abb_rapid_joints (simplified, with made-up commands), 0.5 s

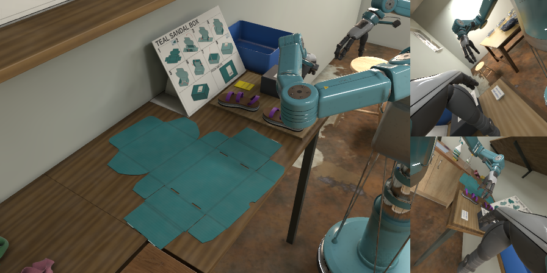R joints 64 53 -55 123 90 -63 -16, 402 -116 144, 3 14 -99, 23 96 14, 96, tips 15 -12 123, 21 106 124, 4 106 125. L joints 73 66 -66 121 104 -56 -29, 401 171 145, 3 -14 -99, -22 96 -14, 96, tips 15 12 123, 21 -106 124, 4 -106 125. Torso joints 340. Base. Camera -265 1229 853, 59 -52 -62, -66 -75 -1
T_ROB_R: MoveAbsJ [64.3,53.3,-55.3,122.5,90.3,-63.1,-15.7], v10, fine, tool0;
T_ROB_R: g_MoveTo 96.0;
T_ROB_R: Set_thumb [15.0,-12.0,123.1];
T_ROB_R: Set_index [21.2,105.6,124.2];
T_ROB_R: Set_middle [4.1,106.3,125.3];
T_ROB_L: MoveAbsJ [72.7,65.9,-65.9,120.9,104.1,-56.5,-29.4], v10, fine, tool0;
T_ROB_L: g_MoveTo 96.0;
T_ROB_L: Set_thumb [15.1,12.0,123.1];
T_ROB_L: Set_index [21.2,-105.7,124.2];
T_ROB_L: Set_middle [4.1,-106.2,125.3];
Set_torso [339.7];
Set_base [0.0,0.0,0.0];

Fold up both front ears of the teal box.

T_ROB_R: MoveAbsJ [64.4,53.2,-55.4,122.5,90.2,-63.2,-15.6], v300, fine, tool0;
T_ROB_R: Set_index [21.2,105.6,124.3];
T_ROB_L: MoveAbsJ [72.7,66.0,-65.9,120.8,104.3,-56.5,-29.6], v300, fine, tool0;
Set_base [-17.2,110.4,1.2];
